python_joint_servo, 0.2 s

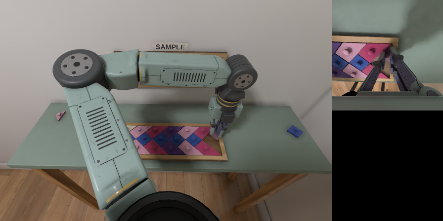R joints -39 105 85 125 74 85 -88, 578 -168 35, 0 0 -100, 4 -100 0, 11. Torso joints 581. Base. Camera 235 2 510, 67 2 -74, 3 -100 0
arm.servo_j([-0.675, 1.841, 1.476, 2.174, 1.298, 1.492, -1.540])
arm.gripper.move(0.011)
torso.move(0.581)
base.move(0.000, 0.000, 0.000)

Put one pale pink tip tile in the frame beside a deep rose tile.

arm.servo_j([-0.675, 1.840, 1.478, 2.175, 1.300, 1.491, -1.541])
arm.gripper.move(0.024)
